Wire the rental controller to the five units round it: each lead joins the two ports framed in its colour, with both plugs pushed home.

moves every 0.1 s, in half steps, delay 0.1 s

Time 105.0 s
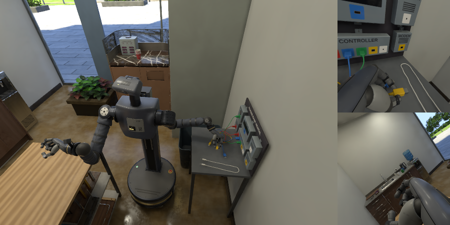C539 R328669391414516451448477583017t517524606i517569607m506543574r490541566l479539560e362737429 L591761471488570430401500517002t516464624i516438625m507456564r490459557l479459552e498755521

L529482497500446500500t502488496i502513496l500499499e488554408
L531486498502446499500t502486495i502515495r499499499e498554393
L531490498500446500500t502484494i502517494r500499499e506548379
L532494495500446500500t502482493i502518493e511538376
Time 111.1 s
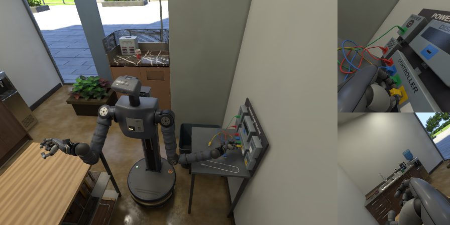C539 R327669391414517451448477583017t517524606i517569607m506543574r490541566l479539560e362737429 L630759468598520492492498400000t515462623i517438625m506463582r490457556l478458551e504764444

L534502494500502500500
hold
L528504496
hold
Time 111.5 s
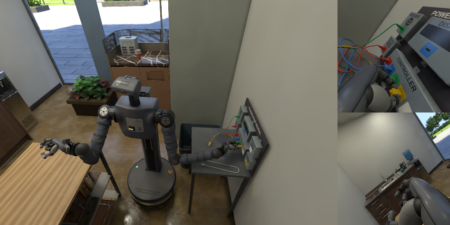C539 R327670391414517451448477583017t517524606i517569607m506543574r490541566l479539560e362737430 L631759468598521492492498400000t515463623i517438625m506463582r490457556l478458551e505764444

hold
L511500498t500501501i498501500m501496496r500503510l501503509
L500500500t501495499i499504499m501494492r500502509l501503507
L500500500t501489497i500510497m501496492r500500504l501501503
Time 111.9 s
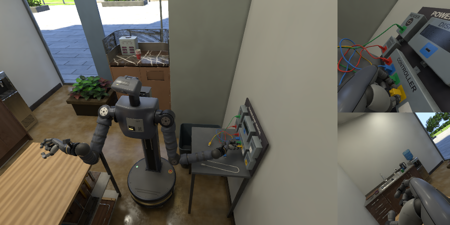C539 R328669391414516451448477583017t517524606i517569607m506543574r490541566l479539560e362737429 L631759468598520491491498400001t515464624i516437625m506460576r490460563l479461557e504764444

L497502499t502485495i502513496m500499495r500500497l501500498
Lm500500497r500500497
Lt502491497i501509498m500500497r500500497l500500498
Lt501492497i500507498m500500497r500500497l500500498
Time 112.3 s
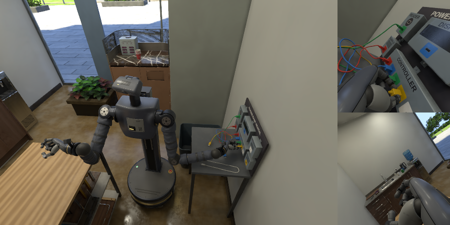C539 R328669391414516451448477583017t517524606i517569607m506543574r490541566l479539560e362737429 L631759468598520491491498400001t515463624i516437625m507458571r490459561l479461555e504764445

Lt501494498i500505498m500500497l500499498
L500500500m500500497r500499498
Lt501492498i501507498l500499499
Lt501493498i501506499r500499500
L498500501t500500499i500503500m500500502r500500502l500500502
L489496502t501506500i500499500m500500504r500501506l500501503
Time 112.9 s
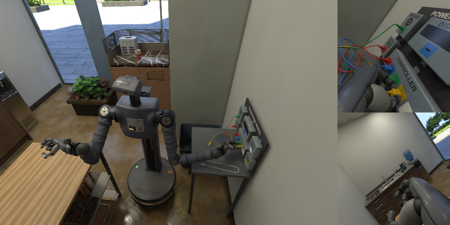C539 R328669391414516451448477583017t517524606i517569607m506543574r490541566l479539560e362737429 L631759468597520491491498400001t515464624i516437625m507458567r490458558l479460553e503764445

L473488502t500508500i499498500m500500504r500500505
L456478504t500507500i499498500r500500504l501502503
L443472505i500499500m500500502l501501503
L452476505t500501500r500500502
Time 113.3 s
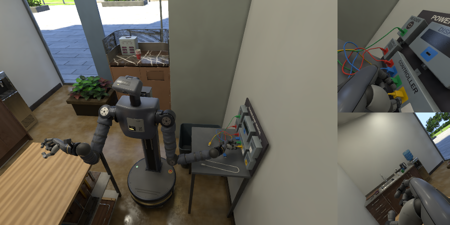C539 R328669391414516451448477583017t517524606i517569607m506543574r490541566l479539560e362737429 L624756468597521491491498400010t515472624i515434625m507458571r490459564l479461557e496764444

Lm499499502r500501502
L497498502l500500501
hold
Lm500499501l500499501
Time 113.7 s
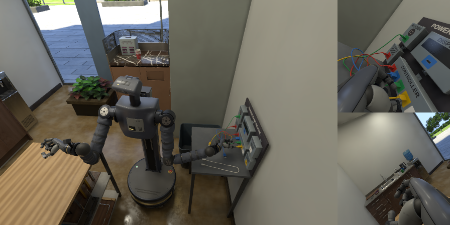C539 R328669391414516451448477583017t517524606i517569607m506543574r490541566l479539560e362737429 L619754469597521491491498400011t515472624i515434625m506458573r490460566l479462559e493764444

L495498503500508504500t500509500i499491500m500499501
L489496509501522509500t500511500i499489500m500499501e486514540
L484496516504536514500i500491500e480526585
L480498518507548517500e482530644
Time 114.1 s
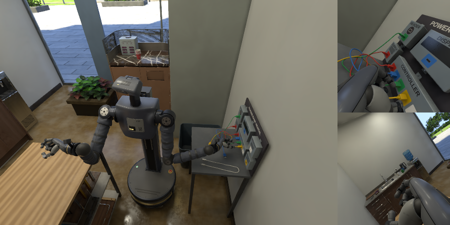C539 R328669391414516451448477583017t517524606i517569607m506543574r490541566l479539560e362737429 L618753470595525481481498402025t515481624i515425625m506457574r490460566l479461560e491767453

L478500517508556518500e487520690
L476508518509560520500e495498711
L476514518513564523500e499476699
L478520517517568522500e506458670
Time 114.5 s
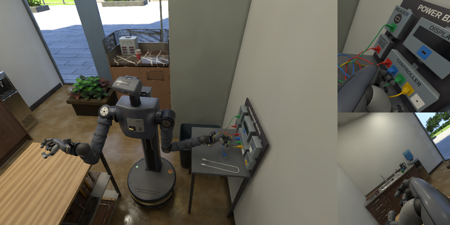C539 R328669391414516451448477583017t517524606i517569607m506543574r490541566l479539560e362737429 L612755472576540448444499417028t515483624i515423625m506456574r490460566l479461560e489768493

L481522515520568519500e514446644
L486524512521568516500e524444622
L491526512521566513500e534448596
L496528509521564509500e544462560
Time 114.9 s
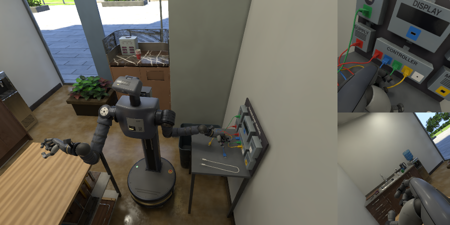C539 R328669391414516451448477583017t517524606i517569607m506543574r490541566l479539560e362737429 L607760474538557427411499454028t515483624i515423625m506456574r490460566l479461560e493757518

L499528505521558504500e548480528
L501522502517548502500e545492506
L502516499514536501500e538496499
L502508499507518500500e521498497
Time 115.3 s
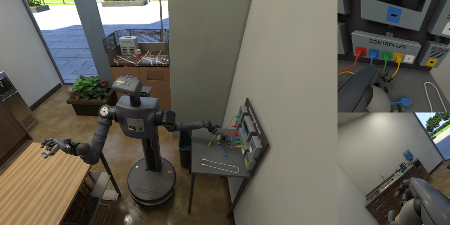C539 R328669391414516451448477583017t517524606i517569607m506543574r490541566l479539560e362737429 L606766475507568427400500491028t515483624i515423625m506456574r490460566l479461560e502754522

L500502500
L500500500500500500500
hold
L501506495502502499500t500495500i500505500
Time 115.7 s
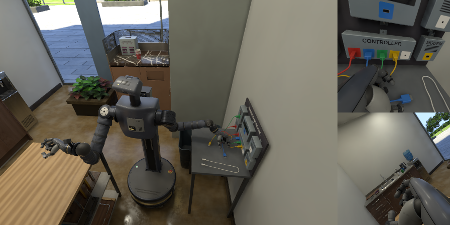C539 R328669391414516451448477583017t517524606i517569607m506543574r490541566l479539560e362737430 L605767475503569428400500496028t515483624i515423625m506456574r490460566l479461560e503754521

L504526475503510501500
L506544459503514501500t500495500i500505500
L505548460t500496500i500505500
L500540472i500505500
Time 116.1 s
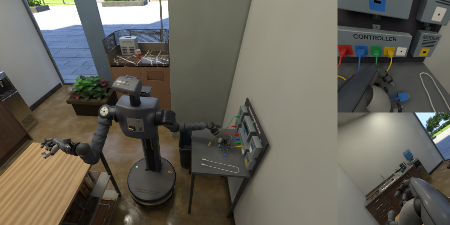C539 R328669391414516451448477583017t517524606i517569607m506543574r490541566l479539560e362737430 L606773469498571429400500503020t515478624i515428625m506457574r490460566l479461560e506755518

L497526488t500497500i500505500
L498514497t500497500i500505500
Lt500497500i500505500
Lt500497500i500505500
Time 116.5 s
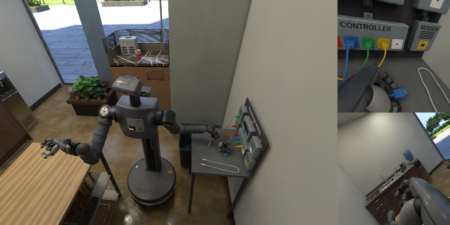C539 R328669391414516451448477583017t517524606i517569607m506543574r490541566l479539560e362737430 L606778467498571429400500503014t515475624i515434626m506457574r490460566l479461560e505757517

L501502502t499496500i500505500
Lt499496500i500506500
Lt499496500i500506500
L500502500t500495499i501506498r500500499
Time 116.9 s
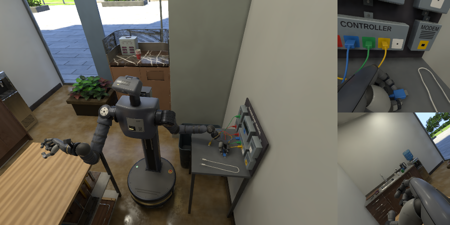C539 R328669391414516451448477583017t517524606i517569607m506543574r490541566l479539560e362737430 L606778467498571429400500503010t516472625i515439626m506457574r490460566l479461560e505757517

Lt500487496i502513495m500500497r500500497l500500498
Lt501479493i503520491
Lt501478493i503520492m500500497r500500497l501500497
Li503519493m500500497r500500497
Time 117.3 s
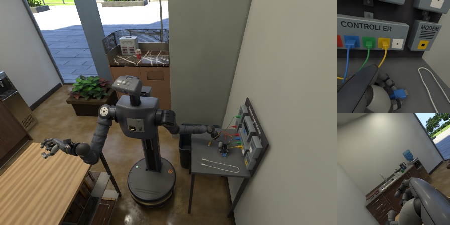C539 R328669391414516451448477583017t517524606i517569607m506543574r490541566l479539560e362737430 L606778467498571429400500503008t516471624i516441625m506456572r490460564l479461558e505757517

L500496500500498500500i504520492m500500497r500500497l501500498
L498478501500492500500t501478493m500500497r500500497l500500498
L497458499500484500500t501482495i503517494m500500497r500500497l500500498e488508491
L498444501500474500500t501489497i499511496m500500497l500500498e482526462
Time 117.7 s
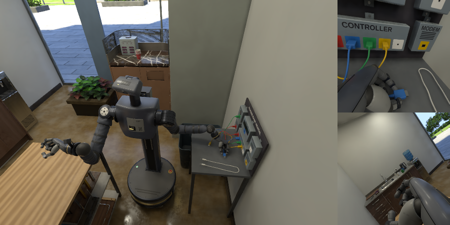C539 R328669391414516451448477583017t517524606i517569607m506543574r490541566l479539560e362737429 L606775467501571429400500499007t515471624i518441626m506456568r491460560l479460555e504757516

L499440503500464500500t502490498i499510497m500500497r500499497l500499498e483538431
L504440502500458500500t503488497i501511496m500500497l500499498e491536424
L508440502500456500500t503486496i502513495e502526436
L512436505500456500500t502483495i502516494m500499498r499499499l500499499e516518447
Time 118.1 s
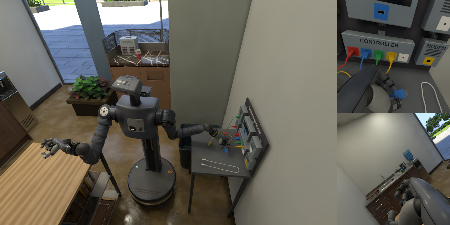C539 R328669391414516451448477583017t517524606i517569607m506543574r490541566l479539560e362737430 L607763467520571432404500472008t516471624i516440626m506456564r491459557l479460552e502764502

L514436504500456500500t502481494i503517493l500499499
L516436504500454500500t502479493i503519492r499498499
L519438505500454500500t502478493i504521492
L522440506500454500500
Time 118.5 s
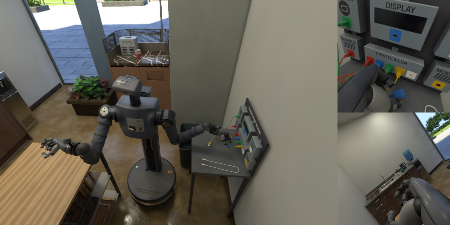C539 R328669391414516451448477583017t517524606i517569607m506543574r490541566l479539560e362737430 L611749469541570442419500442008t516471624i516441625m506455563r490458556l478458551e510766491

L523440508502454499500
L522440510502454499500
L521440513500454500500
L522444518500454500500t504480493
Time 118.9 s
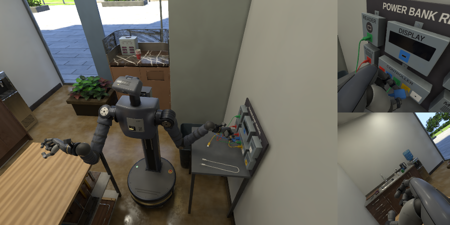C539 R328669391414516451448477583017t517524606i517569607m506543574r490541566l479539560e362737430 L616736472559570459443500418007t515470624i519440626m506455563r490458556l478458551e524764480

L521448520500456500500i501520492e567472473
L520454523500456500500t505479493i500521491e562470480
L523466524502458499500t505483495i499518493e553470483
L526486522502462499500t504490497i499511496e537478483
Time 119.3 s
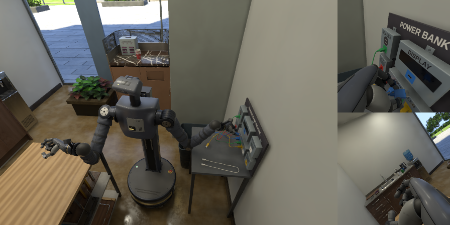C539 R328669391414516451448477583017t517524606i517569607m506543574r490541566l479539560e362737429 L621726477569570480473500404007t516470624i515440626m506455563r490458556l478458551e537758475

L525502516500470500500t502490497i502509497e523486487
L516506507500484500500t500490497
hold
Li501511497
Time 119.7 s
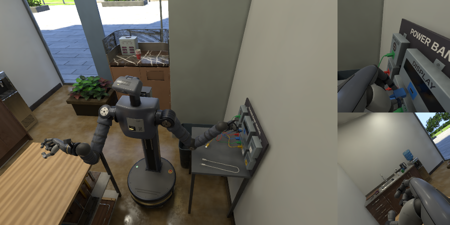C539 R328669391414516451448477583017t517524606i517569607m506543574r490541566l479539560e362737429 L625726480571570493490500401008t518470624i516439626m506455563r490458556l478458551e540756473

hold
hold
hold
Lt500491498
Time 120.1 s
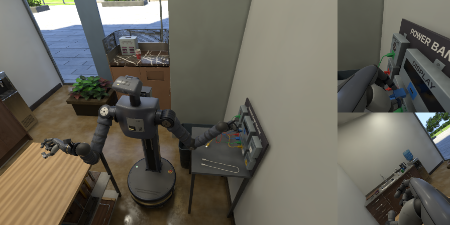C539 R328669391414516451448477583017t517524606i517569607m506543574r490541566l479539560e362737430 L625726480571570493490500401008t518470624i515439626m506455563r490458556l478458551e540756473

hold
hold
hold
hold
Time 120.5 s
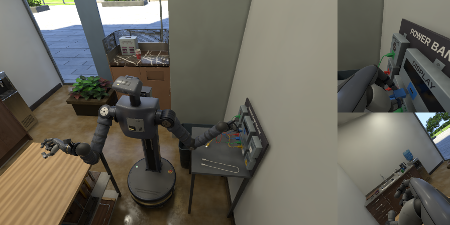C539 R328669391414516451448477583017t517524606i517569607m506543574r490541566l479539560e362737430 L625726480571570493490500401008t517471624i515440626m506455563r490458556l478458551e540756473

L503500501t499490497
L510500501503502505500
L517502502505504509500
L517502502504504507500
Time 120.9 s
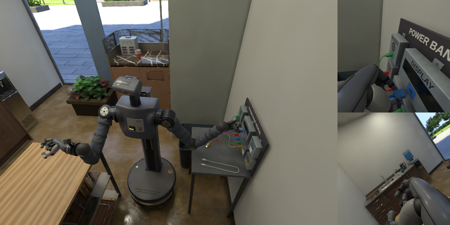C539 R328669391414516451448477583017t517524606i517569607m506543574r490541566l479539560e362737430 L627726480569572493488502401008t516471624i515440626m506455563r490458556l478458551e542754473

L512502500
L508500498
L508498498
L506498499
